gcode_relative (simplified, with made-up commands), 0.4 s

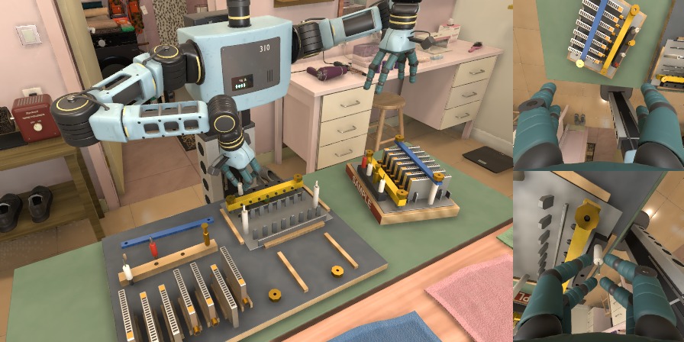R 312 -156 83, -11 26 -96, -94 -34 2, 14, tips 19 -16 131, 19 15 131, -19 9 128, -19 -9 128. L 407 246 292, 0 0 -100, 0 -100 0, 112, tips 19 66 131, 19 -66 131, -19 -66 131, -19 66 131. Base. Camera 964 -510 607, -71 43 -56, 53 85 -3

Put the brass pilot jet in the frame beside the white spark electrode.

T1 G91 G1 X15.3 Y-21.1 Z45.8 A0.0 B0.0 C0.0 S22.1
T1 M100 (thumb) 0.0 -2.2 0.2
T1 M100 (index) 0.0 3.7 0.2
T1 M100 (middle) 0.0 6.7 2.1
T1 M100 (ring) 0.0 -6.0 1.9
